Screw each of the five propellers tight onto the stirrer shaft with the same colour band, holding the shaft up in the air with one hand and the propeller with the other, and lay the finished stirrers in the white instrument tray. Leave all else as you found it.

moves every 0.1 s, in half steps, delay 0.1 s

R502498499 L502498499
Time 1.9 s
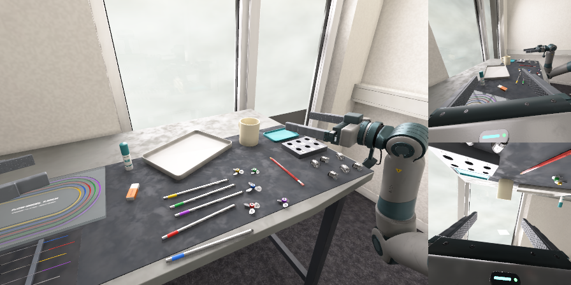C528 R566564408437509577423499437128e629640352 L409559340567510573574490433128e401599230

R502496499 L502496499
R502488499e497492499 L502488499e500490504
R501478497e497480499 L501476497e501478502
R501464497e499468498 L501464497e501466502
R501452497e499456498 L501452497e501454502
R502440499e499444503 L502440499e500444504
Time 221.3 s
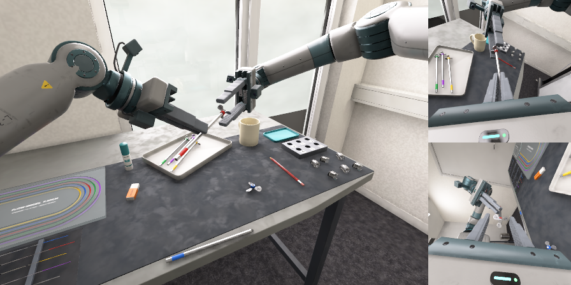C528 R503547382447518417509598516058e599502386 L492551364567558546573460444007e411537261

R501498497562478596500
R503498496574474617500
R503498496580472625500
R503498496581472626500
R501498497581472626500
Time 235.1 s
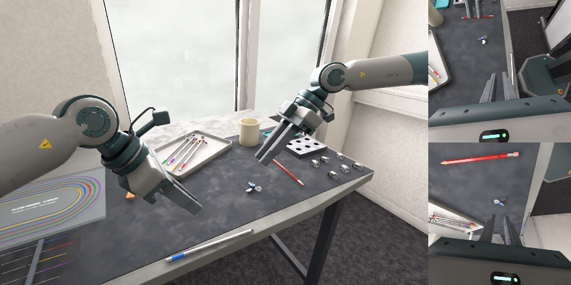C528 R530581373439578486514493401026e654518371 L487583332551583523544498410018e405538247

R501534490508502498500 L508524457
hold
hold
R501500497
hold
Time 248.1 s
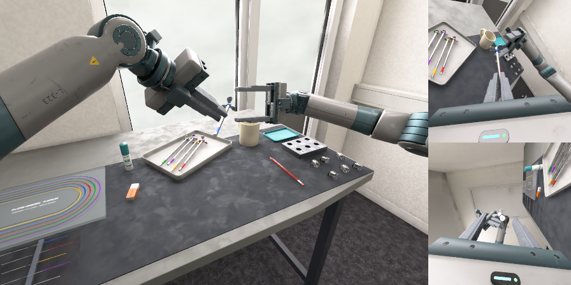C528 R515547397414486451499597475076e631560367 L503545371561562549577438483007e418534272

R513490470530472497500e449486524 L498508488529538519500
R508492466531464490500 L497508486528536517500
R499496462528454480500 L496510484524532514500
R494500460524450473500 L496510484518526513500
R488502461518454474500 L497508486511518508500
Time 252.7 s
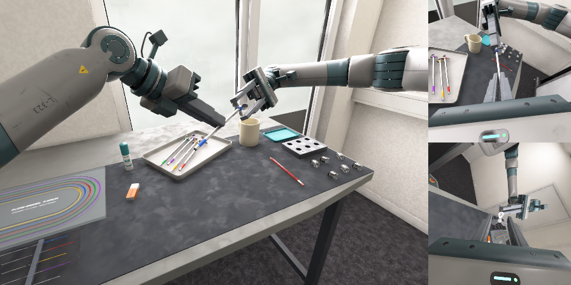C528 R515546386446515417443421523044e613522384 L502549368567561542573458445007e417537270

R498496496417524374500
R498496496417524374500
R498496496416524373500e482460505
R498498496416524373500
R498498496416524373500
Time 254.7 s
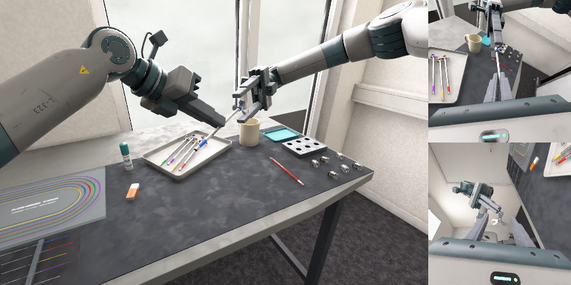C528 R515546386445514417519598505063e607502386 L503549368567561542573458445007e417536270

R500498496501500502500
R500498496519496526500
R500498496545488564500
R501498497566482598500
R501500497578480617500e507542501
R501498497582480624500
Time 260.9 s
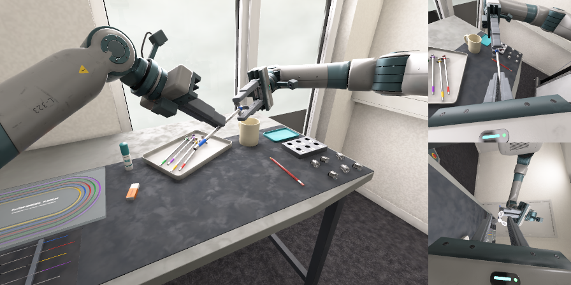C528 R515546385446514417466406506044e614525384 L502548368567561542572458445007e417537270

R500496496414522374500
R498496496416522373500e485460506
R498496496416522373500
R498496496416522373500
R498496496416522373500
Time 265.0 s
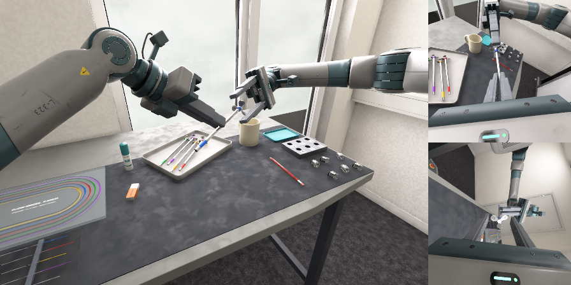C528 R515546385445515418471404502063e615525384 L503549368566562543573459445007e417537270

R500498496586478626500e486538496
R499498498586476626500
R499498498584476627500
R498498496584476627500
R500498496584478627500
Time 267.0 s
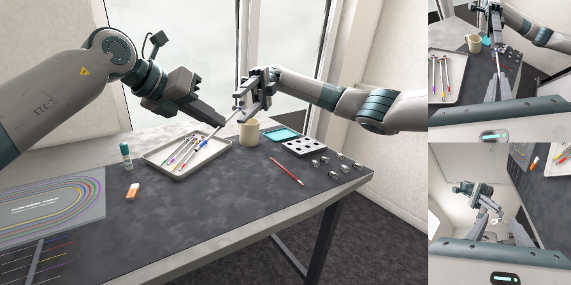C528 R515546385446515417519598505063e608548378 L503549368566561543573459445007e417537270

hold
R500498496
R500498496499500498500
R500498496483506473500
R500498496457512435500
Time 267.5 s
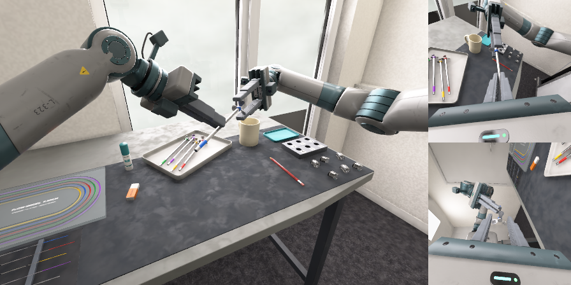C528 R515546385446514417519598504044e608548378 L502549368566562543573459445007e417537270

R500498496434518402500
R500498496422520383500
R500498496418522376500
R500498496417522374500e508460514
R500498496416522373500
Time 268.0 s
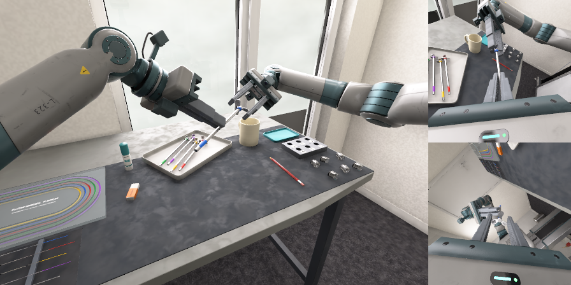C528 R514546385445514417573557462044e610544379 L503549367566562542573459445007e417537270

R500498496416522373500
R500498496416522373500
R500498496416522373500
R500498496416520373500e499458510
R500496496416520373500
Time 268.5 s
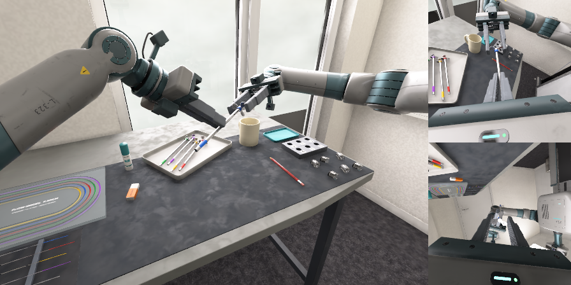C528 R514546385445514418572459444044e613536381 L503549367566562542573459445007e417537270

R502496495414520374500
R502496495414520374500
R502496495414522374500
R500494496414522374500e490460510
R499494494414522374500
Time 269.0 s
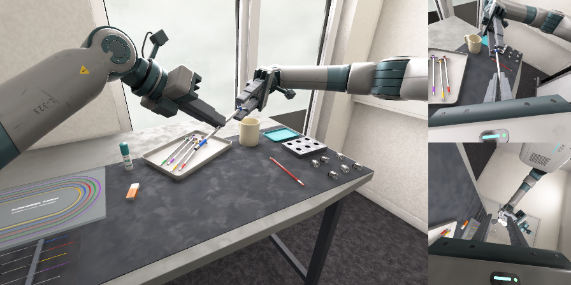C528 R515547385445515418500402482044e614528383 L503548368567561542573459445007e417537270

R499494494414522374500
R500494496414522374500
R498494496414524374500e484462509 L501500497
R498496496415524375500
R498496496415524375500
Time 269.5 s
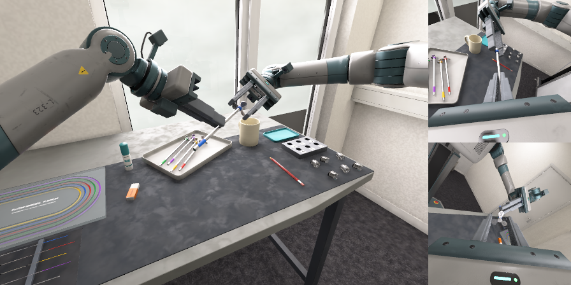C528 R515546385446515417427443537044e614520385 L502549368567561543573459445007e417537270

R498496496416524373500
R498496496416524373500e482460505
R498496496416524373500
R498498496416524373500
R498498496416522373500
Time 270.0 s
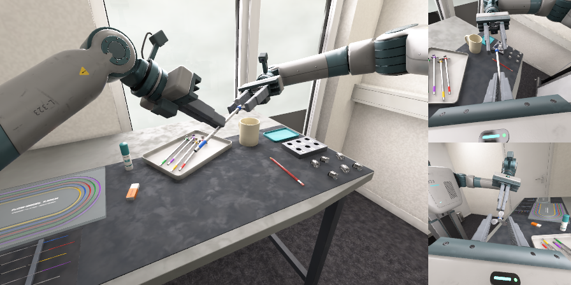C528 R514546385446514417427541555044e612512386 L502549368566561543573459445007e417537270

R498498496416522373500
R500498496416522373500e470460503 Le504500503
R500498496417522374500
R500498496433518400500
R500498496459510438500
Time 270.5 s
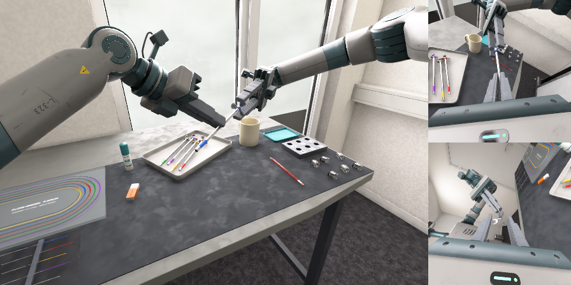C528 R514546385445514418499598518044e609504386 L503549368566562542573459445007e417537270

hold
hold
hold
hold
R500496496500500500519
hold
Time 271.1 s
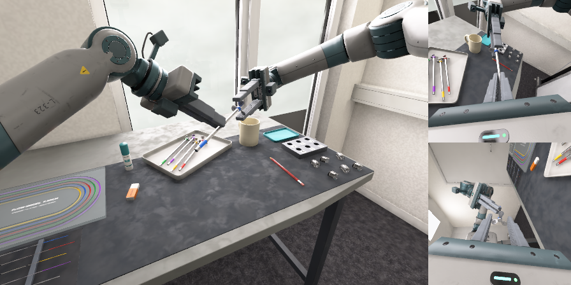C528 R514546385445515418518598505044e608501386 L503549368566562542573459445007e417537270

hold
hold
hold
R500498496517494527500
R500498496543488565500
R501500497566482598500
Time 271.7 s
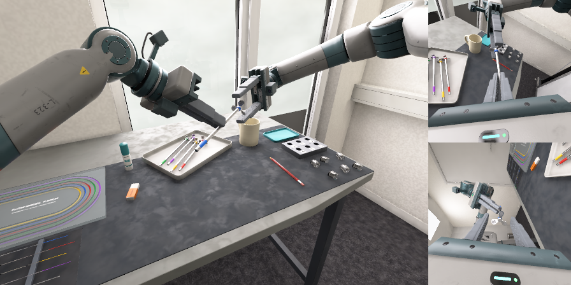C528 R514546385445514417516598507063e608502386 L503549368566561543573459445007e417537270

R501500497578480617500e509542500
R501498497584478623500
R500498496585478625500
R500498496586478626500
R501498497584478627500
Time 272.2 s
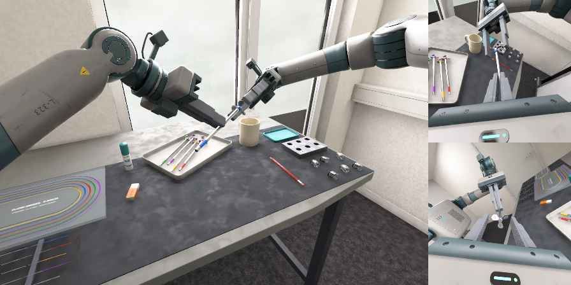C528 R514546385446515417446569548063e611509386 L503549368566562543573459445007e417537270

R501498497584478627500e503542496
R499498498584478627500
R499498498584478627500
R501500497586478626500
R501498497586478626500
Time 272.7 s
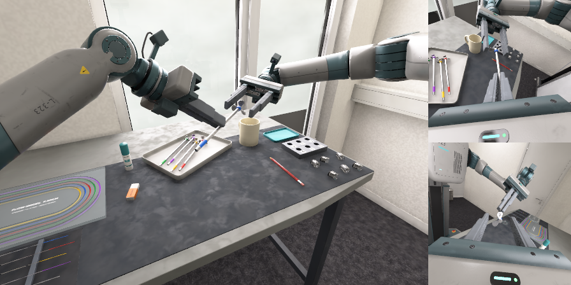C528 R514546385446515417417473549063e613517385 L503549368566561543573459445007e417537270

R501498497586478626500e498538496
R500498496584478627500
R500498496584478627500
R500498496584476627500
R499496498584476627500
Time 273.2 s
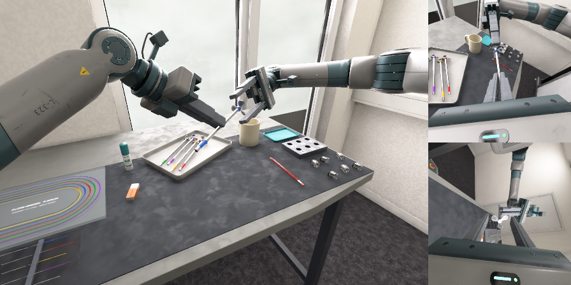C528 R514547385445515418471404502063e615525384 L502549368566562543573459445007e417537270

R499498498584478627500e487538493
R499498498584478627500
R500498496584478627500
R500498496586478626500
R500498496586478626500
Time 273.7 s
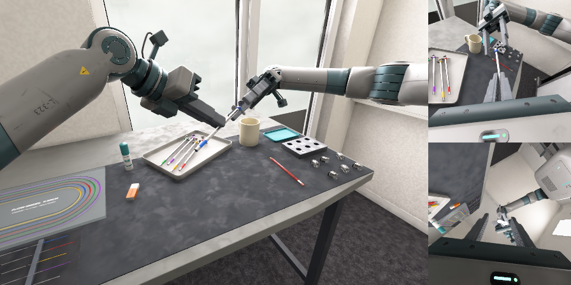C528 R514546385445515418554431452063e614532382 L503549368566561543573459445007e417537270

R501498497586478626500
R501498497584476627500e476538490
R500498496584476627500
R498498496584476627500
R500498496586478626500
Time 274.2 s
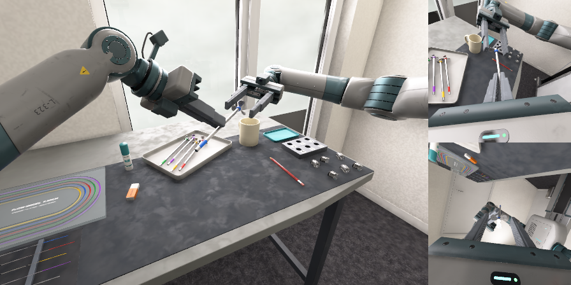C528 R515546385445514418582527450063e612540380 L503549368566562543573459445007e417537270

R500498496586478626500
R501498497585478625500e474532489
R501498497567482600500
R499498498541488562500
R500498496
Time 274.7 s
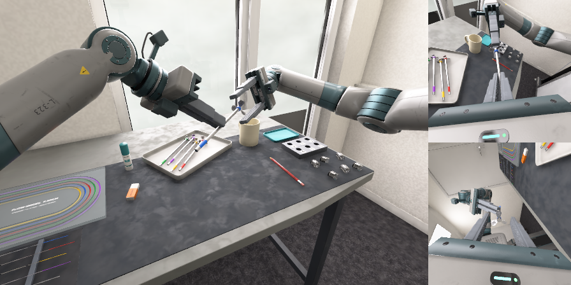C528 R515546385445514418531595496063e608548378 L503549368566562543573459445007e417537270

R500498496508498510500
R500496496
hold
hold
R499496498498500496500
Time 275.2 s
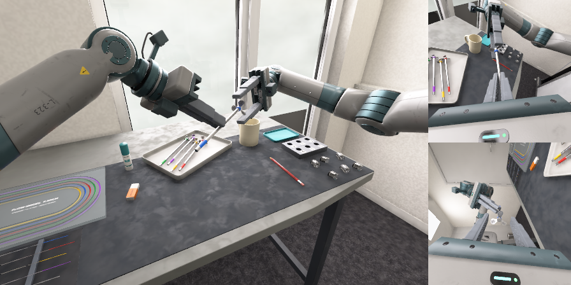C528 R515547385445514417518598505063e608548378 L503549368566561543573459445007e417537270

R497496499495498491475
hold
R498496496
hold
R500496496498500496500
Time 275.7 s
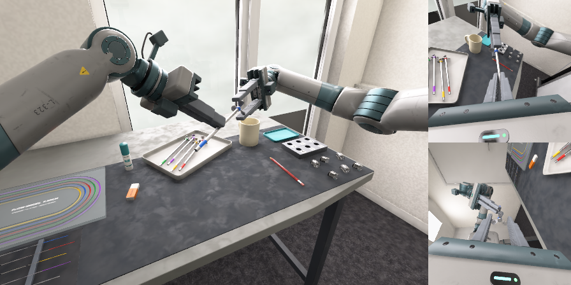C528 R514546386447515417522598503044e606548378 L502549368566561543573459445007e417537270

R500496496482504471500
R500498496457510435500
R500498496436516401500
R500498496424520382500e509464513
R501496497420522375500
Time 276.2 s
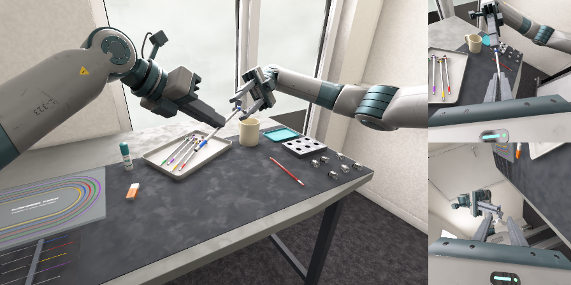C528 R514546385447514416553582480044e607546379 L502549368566562543573459445007e417537270

R501496497419524374500
R501498497418522372500
R498498496418522372500
R498498496418522372500
R500498496418522372500e502456512
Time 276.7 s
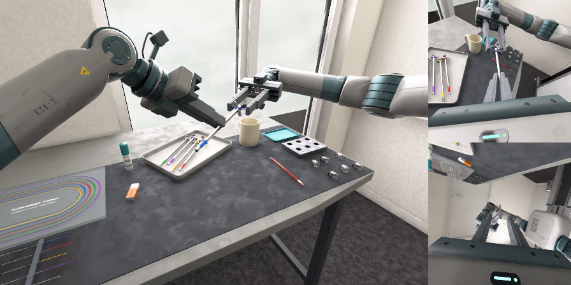C528 R514546386447514417584495446044e611539381 L503549368566562543573459445007e417537270

R500498496418522372500
R502498495418522372500
R500498496418520372500
R500496496418520372500
R500496496415520371500
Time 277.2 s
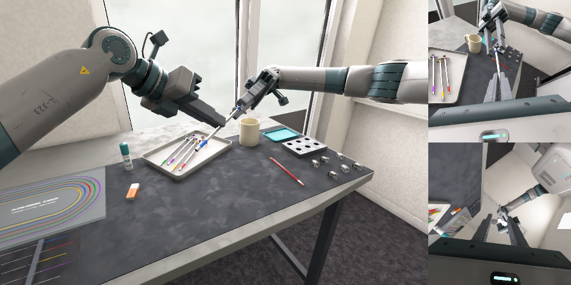C528 R514546386446515417531412464044e613531383 L503549367566562542573459445007e417537270

R500496496416522373500
R500496496416522373500e487460509
R500496496416522373500
R500494496416522373500
R498496496418524372500
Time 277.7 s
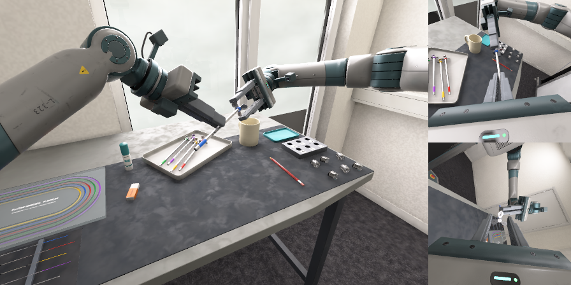C528 R514546385447515416447417519044e612523384 L502549368566561543573459445007e417537270

R498496496418524372500
R498496496418524372500
R498496496418524372500e482462505
R498496496418524372500
R498496496418524372500
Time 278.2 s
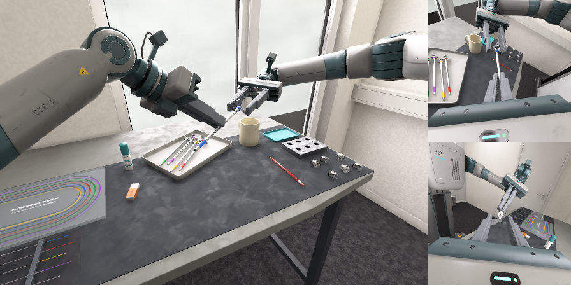C528 R514546385447515416416505554044e611515385 L502549368566561543573459445007e417537270

R498498496418524372500
R500498496418522372500e472462504
R500498496418522372500
R500498496418522372500
R500498496418522372500
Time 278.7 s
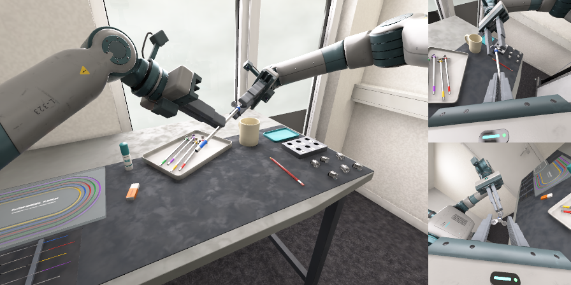C528 R514546385447515417469588535044e609507386 L502549368566562543573459445007e417537270

R500498496435518399500
R500496496459510438500
R500496496480504472500
hold
hold
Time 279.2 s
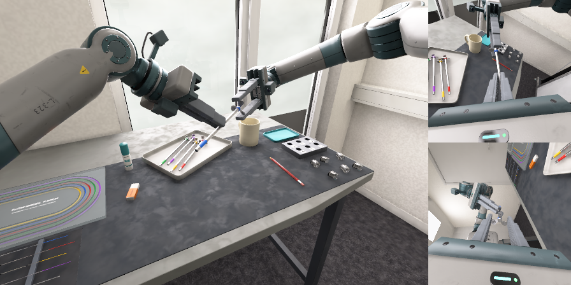C528 R514546385447515417522597504044e606502386 L502549368566562542573459445007e417537270

hold
R500498496500500500519
hold
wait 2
R499498498501500502500
R499496498518496529500
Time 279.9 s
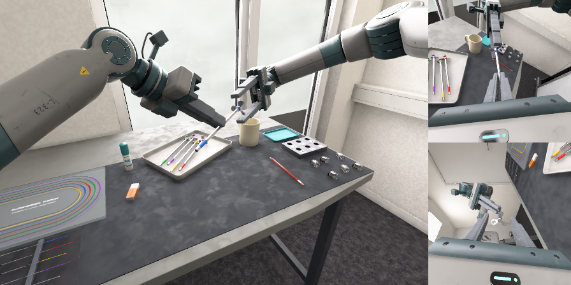C528 R514546385447515416523597503063e606502386 L503549368566561543573459445007e417537270

R500496496541488566500e496524502
R500498496564482599500
R500498496576478618500
R501496497580478625500
R501498497581478626500
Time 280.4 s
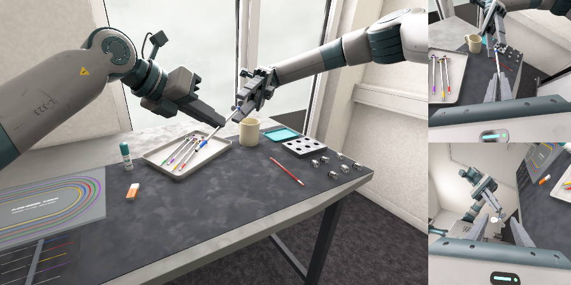C528 R514546385447515416479593529063e608506386 L502549368566561543573459445007e417537270

R501498497582478628500e506544499
R501498497582478628500
R501498497582478628500
R500498496582478628500e503540496
R500498496582478628500
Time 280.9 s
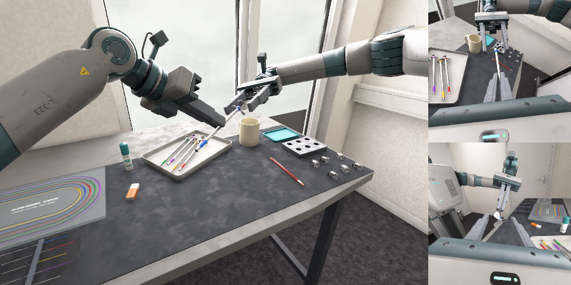C528 R514546385447515416418519555063e611514386 L502549368566561543573459445007e417537270

R500498496582478628500
R499498498582476628500
R499498498582476628500
R499498498582478628500e494540494
R500498496582478628500
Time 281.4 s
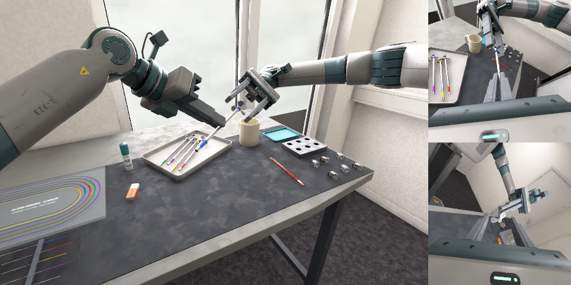C528 R514546385448515416438426525063e612521385 L503549368566561543573459445007e417537270

R500496496582478628500
R500496496582476628500
R500498496582476628500e487540493
R499498498582478628500
R499498498582478628500
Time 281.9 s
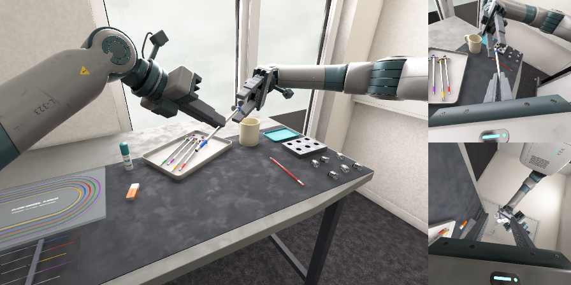C528 R514546385447516416519406470063e612529383 L503549368566562543573459445007e417537270

R500498496582476628500
R500498496582476628500e482538492
R500498496582476628500
R498496496583476630500
R500498496582476628500
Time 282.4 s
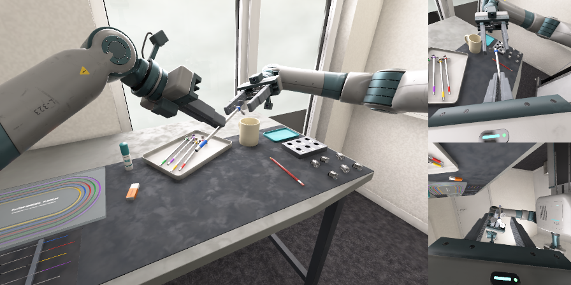C528 R514546385447515417581481445063e611537382 L502549368566562543573459445007e417537270

R500496496582476628500
R500498496582476628500e476532490
R501498497582476628500
R499498498582478628500
R500498496565482601500
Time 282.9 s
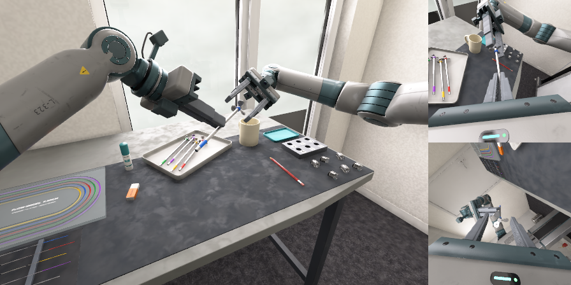C528 R514546385447515417561574474063e608544379 L502549368566561543573459445007e417537270

R500498496539488563500
R500498496518494529500
hold
hold
hold
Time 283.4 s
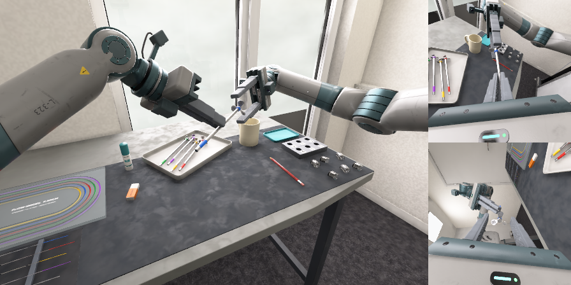C528 R514546385447514416523597502063e606548378 L503549368566561543573459445007e417537270

R501496497500500500475
hold
hold
hold
hold
R500498496483504473500
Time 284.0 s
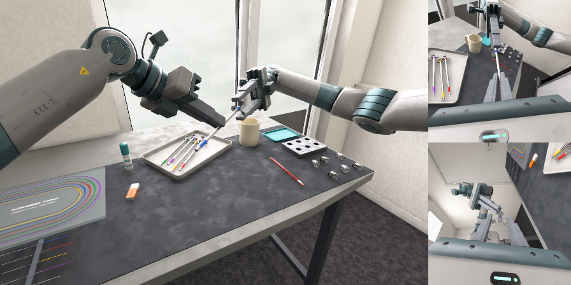C528 R514546385447514416522597502044e606548378 L503549368566561543573459445007e417537270

R500498496461512437500
R500498496439516406500
R500496496429520388500
R499496498423520381500e507462512
R499498498422522379500
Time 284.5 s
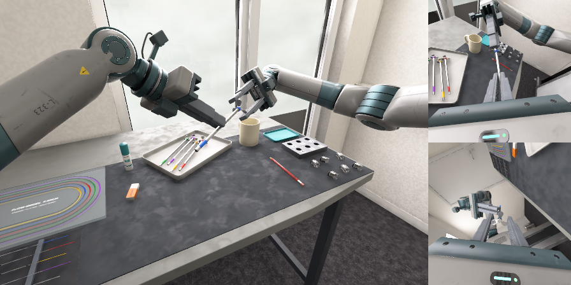C528 R514546385447514416558578477044e608545379 L503549368566561542573459445007e417537270

R499498498421522377500
R500498496421522377500
R500498496422520376500
R500498496421520377500e500460512
R500498496421520377500
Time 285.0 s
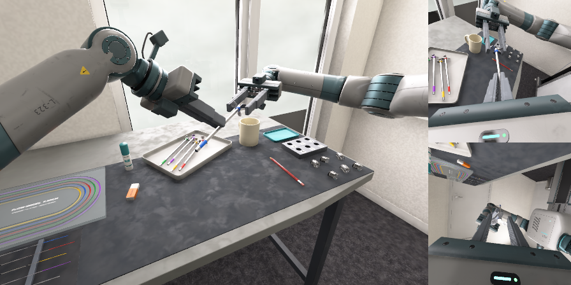C528 R514546385447514417583491445044e611538381 L503549368566562543573459445007e417537270

R500496496421520377500
R503496496422520379500
R502496495422520379500
R502496495422520379500
R500496496419520378500e489464509
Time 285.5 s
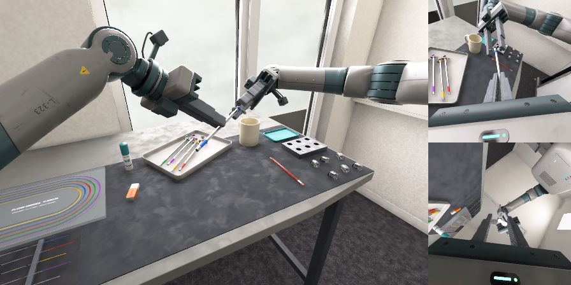C528 R514546385446515417532412464044e613530383 L503549368566562542573459445007e417537270

R500496496419520378500
R498494496419520378500
R498494496419522378500
R498494496420522380500
R498496496420522380500e489464504
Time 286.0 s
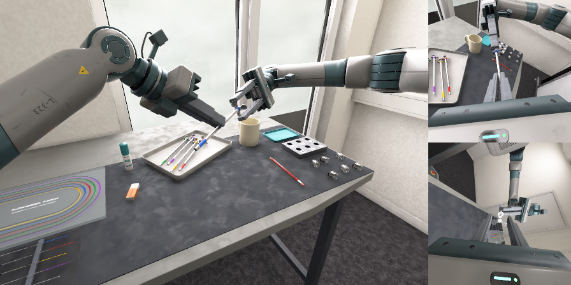C528 R514546385447515416451414516044e612523384 L502548368566561543573459445007e417537270

R498496496422522379500
R498496496421524377500
R498496496422524376500
R498498496421524377500
R498498496422522379500
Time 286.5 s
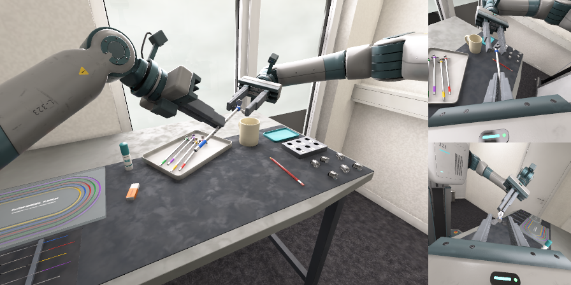C528 R514546385447514416415495553044e611515385 L502549368566561543573459445007e417537270

R498498496422522379500e475460505
R498498496422522379500
R498498496440516403500
R500498496462510439500
hold
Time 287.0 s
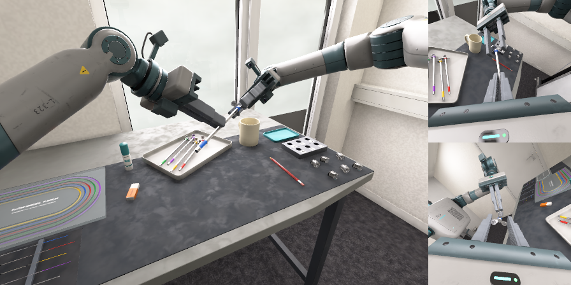C528 R514546385446514417455578542044e609507386 L502549368566562542573459445007e417537270

hold
hold
hold
R500498496500500500532
hold
